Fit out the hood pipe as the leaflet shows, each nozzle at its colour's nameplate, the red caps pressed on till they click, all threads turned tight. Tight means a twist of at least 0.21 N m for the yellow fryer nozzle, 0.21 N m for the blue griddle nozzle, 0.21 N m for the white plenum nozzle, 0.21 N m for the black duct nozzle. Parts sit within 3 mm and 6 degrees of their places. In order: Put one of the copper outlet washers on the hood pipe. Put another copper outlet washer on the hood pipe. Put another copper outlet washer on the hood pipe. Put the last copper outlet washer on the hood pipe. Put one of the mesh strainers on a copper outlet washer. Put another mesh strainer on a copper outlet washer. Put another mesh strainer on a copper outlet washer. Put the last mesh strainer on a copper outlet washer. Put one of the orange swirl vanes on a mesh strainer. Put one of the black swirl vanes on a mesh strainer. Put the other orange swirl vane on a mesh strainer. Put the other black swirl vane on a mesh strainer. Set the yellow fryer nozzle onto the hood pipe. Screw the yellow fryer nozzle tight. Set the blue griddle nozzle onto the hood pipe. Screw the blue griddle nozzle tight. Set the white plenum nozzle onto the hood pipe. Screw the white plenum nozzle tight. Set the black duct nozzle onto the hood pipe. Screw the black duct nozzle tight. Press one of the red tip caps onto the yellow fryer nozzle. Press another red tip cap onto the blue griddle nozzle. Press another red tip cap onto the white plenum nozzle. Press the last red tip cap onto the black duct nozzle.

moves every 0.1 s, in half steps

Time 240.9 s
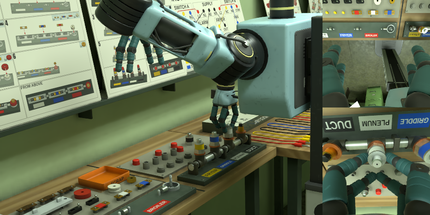C513 R547625694494600505430500429023t519482631i519521631m481506627r481493627e624562712 L485554603500600500560500580112t519566631i519434631m481434631r481566631e482514528

R515498510501640498500m500499499r500501499
R517500506501640498500t500509497i500485495m500499500r500501500
R519500503500640500500
R519498498500640500500e498506499
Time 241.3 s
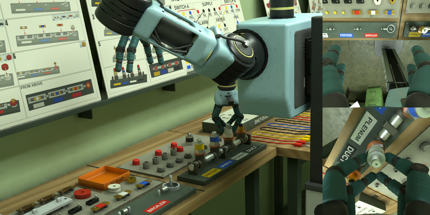C513 R551626695500600508400500505023t519481631i519520631m481507627r481493627e623564712 L484554603500600500560500580112t519566631i519434631m481434631r481566631e482514528

R519498494500642500500m500498499e497502501
R518498491500642500500
R516498486500640500500
R512498484500640500500i501487496m500499500r500501500
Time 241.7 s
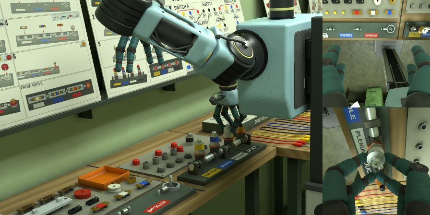C513 R554626693506600505437500578023t519480631i519519631m481507627r481493627e623565712 L484554603500600500560500580112t519566631i519434631m481434631r481566631e482514528

R510500480500640500500
R505500480500640500500
R502500479500640500500
R497498479500642500500t500509498i501488496m500500499r500500499
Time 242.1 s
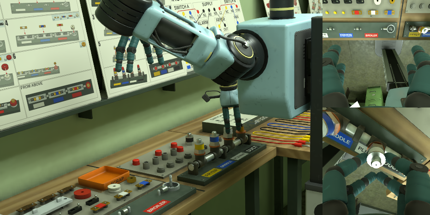C513 R554626690508600499517500599023t518480631i519520631m481507628r481493628e623566711 L484554603500600500560500580112t519566631i519434631m481434631r481566631e482514528

R492498480498642499500i501488496r500499500e498504499
R490500484498632499500t500508498i501489496m500501500
R492500489500592500500i501489496
R496500494500548500500m500501501r500499501
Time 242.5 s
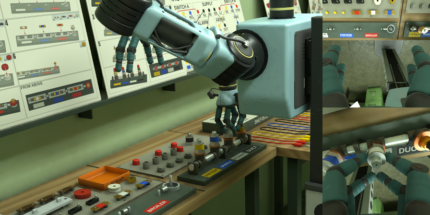C513 R553626687505600494576500565023t518481631i519520631m481508627r481492627e623567711 L484554603500600500560500580112t519566631i519434631m481434631r481566631e482514528

Ri501489497
hold
R501498498t500507498i501489497m500501500r500499500
Ri501489497
Rt500503499i500494498
Rt501500500i500499500m500499500r500501500
R501500498500502500500t500498500i500502500m500502500r500498500
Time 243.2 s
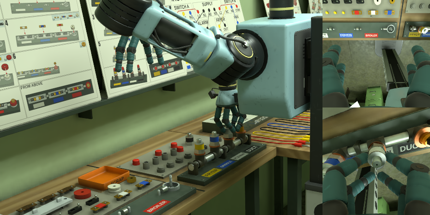C513 R553626687505600493578500562025t518480631i519522631m481509628r481491628e623567711 L484554603500600500560500580112t519566631i519434631m481434631r481566631e482514528

Rt500496500i500504500m500504501r500496501
Rt500491500i500509500m500513502r500486502
Rt500493500m500514502r500486502
R503498499500488500500i500503500m500513502r500488502
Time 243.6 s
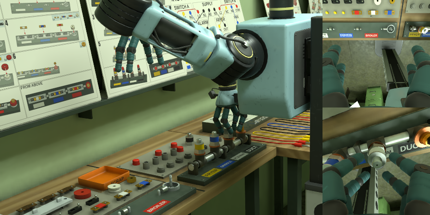C513 R553626687505600493579500562041t518472631i519529631m481521630r481479630e623567711 L484554603500600500560500580112t519566631i519434631m481434631r481566631e482514528

R505498503500466500500i500499500r500492501
R508498506500432500500m500505501
R510500512502400501500
R509500513502376501500
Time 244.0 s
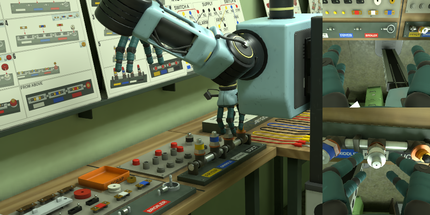C513 R554626688507600496545500589040t518472631i519528631m481527631r481473631e623567711 L484554603500600500560500580112t519566631i519434631m481434631r481566631e482514528

R507500517500366500500m500501500
R505498518500362500500
R499498520500360500500
R496498518500360500500e498488504
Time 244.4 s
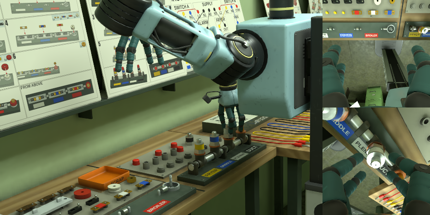C513 R554626692508600503465500594040t518472631i519528631m481527631r481473631e623566711 L484554603500600500560500580112t519566631i519434631m481434631r481566631e482514528

R492500516500360500500e498488504
R488498514500360500500e498488504
R486500511502360501500e501492503
R484498505502360501500e501492503
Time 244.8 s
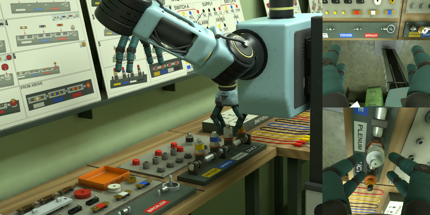C513 R552626694503600508407500536040t518472631i519528631m481527631r481473631e623564712 L484554603500600500560500580112t519566631i519434631m481434631r481566631e482514528

R481498502500360500500e499496502
R481498497500360500500e495492502
R481500493500360500500
R484500492502360501500
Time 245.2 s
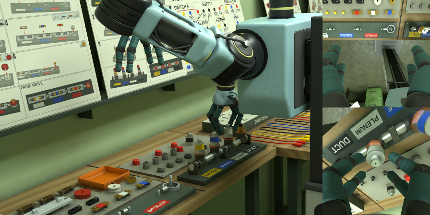C513 R548626694496600507411500454040t518472631i519528631m481527631r481473631e623563712 L484554603500600500560500580112t519566631i519434631m481434631r481566631e482514528

R486500487500360500500
R490498484500360500500
R492498480500360500500
R494498479500360500500
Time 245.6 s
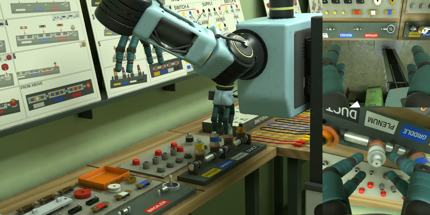C513 R546626692492600502476500403040t518472631i519528631m481527631r481473631e623562712 L484554603500600500560500580112t519566631i519434631m481434631r481566631e482514528

R499500479500360500500
R503500479499360502500
R508498479499360502500
R512498484499360502500
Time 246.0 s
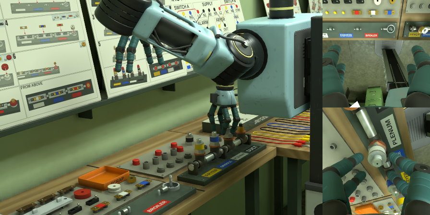C513 R546626688493600495557500418040t518472631i519528631m481527631r481473631e623562713 L484554603500600500560500580112t519566631i519434631m481434631r481566631e482514528

R516498486502360501500e496490503
R517500488502360501500
R520500492500360500500
R517500493500386500500
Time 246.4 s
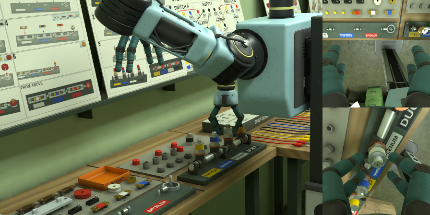C513 R549626686499600492599500487040t518472631i519528631m481527631r481473631e622561713 L484554603500600500560500580112t519566631i519434631m481434631r481566631e482514528

R511498496500430500500
hold
hold
hold
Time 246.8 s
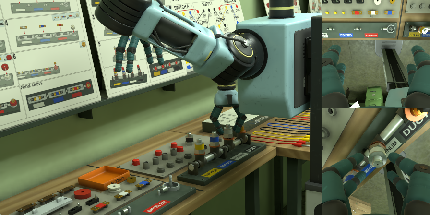C513 R550626686501600492600500508040t518472631i519528631m481527631r481473631e622560713 L484554603500600500560500580112t519566631i519434631m481434631r481566631e482514528

hold
Rt500506500i500494500m500495500r500505500
Rt500511500m500490500r500510500
Rt500505500i500494500m500495500r500504500
Rt500505500i500494500m500495500r500504500
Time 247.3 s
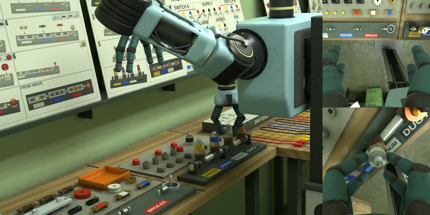C513 R550626686501600492600500508027t518480631i519523632m481521631r481479631e622560713 L484554603500600500560500580112t519566631i519434631m481434631r481566631e482514528

Rt500502499i500495498m500497499r500503499
R501500498500504500500t500510496i500484494m500486495r500514495
R499500497500516500500t500516493i500475489m500478490r500523490
R496500498500536500500t500517493i500473488m500478490r500522490
R491498500500574500500m500486494r500514494
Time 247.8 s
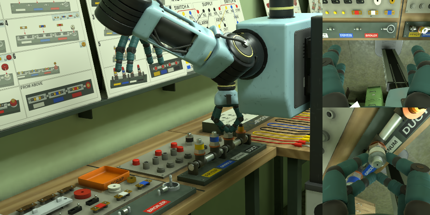C513 R550626686500600492600500499022t518482630i519521631m481506625r481494625e622561713 L484554603500600500560500580112t519566631i519434631m481434631r481566631e482514528

R487498503500608500500t500515495i500475490m500492497r500508497
R483498507500630500500i500476490r500507497
R484498510500638500500t500514495i500477491m500493497
R487498514500642500500t501513496i500478492m500495498r500505498e502500501
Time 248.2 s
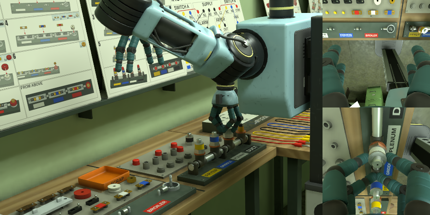C513 R547626687495600493575499434022t518482630i519521631m481506626r481494626e623562713 L484554603500600500560500580112t519566631i519434631m481434631r481566631e482514528

R490498515502642501500t501511496i500480493m500496498r500504498e502500501
R494498517502642501500t500510497i500481494m500497499r500502499
R498498517500642500500i500483494m500499499r500501499
R503500517500642500500t500509497i500484495r500501500
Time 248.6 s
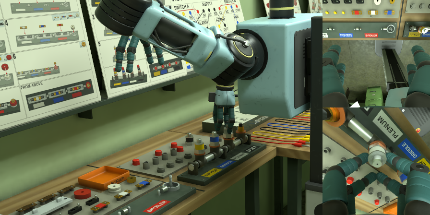C513 R546626691492600500500500400023t519482631i519521631m481506627r481493626e623562712 L484554603500600500560500580112t519566631i519434631m481434631r481566631e482514528

R507500517500642500500t500509497i500485495m500501500r500500501
R510500516500642500500t500508497
R514500513500642500500i500486495e496500500
R515500510500640500500i500486496
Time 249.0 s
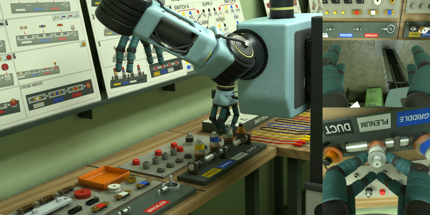C513 R548626694495600506424500434023t519481631i519521631m481508627r481493628e623563712 L484554603500600500560500580112t519566631i519434631m481434631r481566631e482514528

R517498506500640500500r500500499
R519498503500642500500
R521500499500642500500t500510497i500486495m500498500r500502499
R519500494500642500500t500512497i500485495r500503499
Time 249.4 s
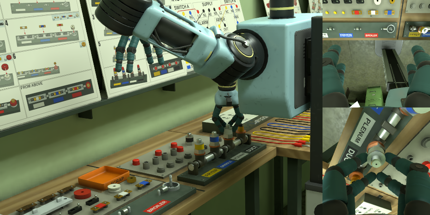C513 R551626695501600508401500513023t519481631i519520631m481507627r481492627e623564712 L484554603500600500560500580112t519566631i519434631m481434631r481566631e482514528

R518500491501642498500t500513496i500484494m500496498
R515500487501642498500t500512496m500497498
R512500484500642500500t500511496i501486495m500498499r500501499
R509500482500642500500t500510497i501487496m500500501e498504499
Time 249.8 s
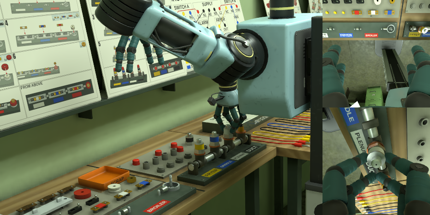C513 R554626693507600505445500583023t518481631i519520631m481507626r481493627e623566712 L484554603500600500560500580112t519566631i519434631m481434631r481566631e482514528

R505500480500642500500i501487496r500500499
R501498480500642500500i501487496
R497500479500642500500i501487496m500500499r500500501
R494500481500642500500m500500499
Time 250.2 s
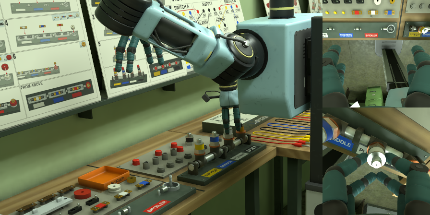C513 R554626689508600498526500596023t518481631i519520631m481507627r481492627e623567711 L484554603500600500560500580112t519566631i519434631m481434631r481566631e482514528

R491500482500634500500i501488496
R493500488500596500500t500509497i501487496
Ri501488496m500501501r500499500
Rt500508498i501488496
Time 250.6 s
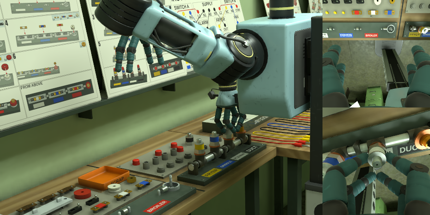C513 R553626687505600494576500565023t518481631i519521631m481508627r481492628e624568711 L484554603500600500560500580112t519566631i519434631m481434631r481566631e482514528

Ri501488496
Ri501488496
Ri501488496
Rt500504499i500494498
R501500498500502500500t500500499i500499500
Rt500498500i500502500m500502500r500498500
Rt500496500i500504500m500505500r500496500
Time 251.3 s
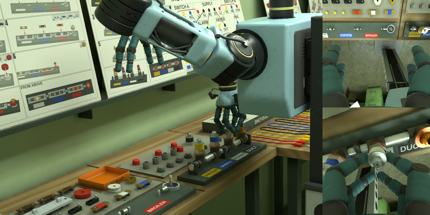C513 R553626687505600494579500562026t518480631i519523631m481509628r481491628e624568711 L484554603500600500560500580112t519566631i519434631m481434631r481566631e482514528

Rt500489500i500510500m500515502r500485502
Rm500516502r500484502
R504498502500488500500t500494500i500504499m500514502r500486502
R505498503500466500500m500509502r500491502
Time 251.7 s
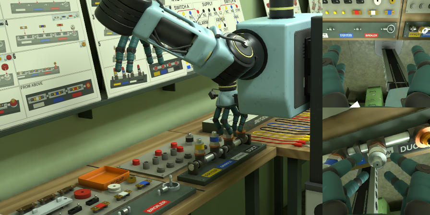C513 R553626687505600494578500563045t518470631i519531631m481524630r481476630e624568711 L484554603500600500560500580112t519566631i519434631m481434631r481566631e482514528

R508500506500432500500i500499500m500505501
R510500512500398500500r500497501
R508502515500374500500m500502500e496490505
R507502517500364500500e496488505
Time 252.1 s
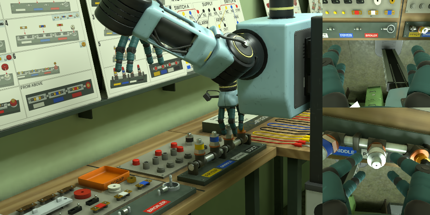C513 R554626689508600497536500593044t518470631i519530631m481529631r481472631e623567711 L484554603500600500560500580112t519566631i519434631m481434631r481566631e482514528

R505504518500360500500r500499500e496488505
R500504518500358500500
R496504518500358500500
R490504515500358500500
